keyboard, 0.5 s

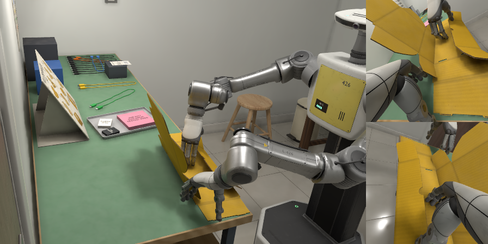R 92 678 1115, 7 96 25, -28 26 -92, 85, tips 10 0 133, 25 101 135, 6 100 135, -11 101 131. L 113 675 814, -1 100 0, 72 1 -69, 104, tips 9 10 133, 24 -112 135, 6 -113 135, -11 -113 132. Base. Camera 1510, 3 44 90, 100 -7 0

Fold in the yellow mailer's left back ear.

R> s1 x15 thumb 0 1 0 L> d43 r5 w68 k2 e9 l2
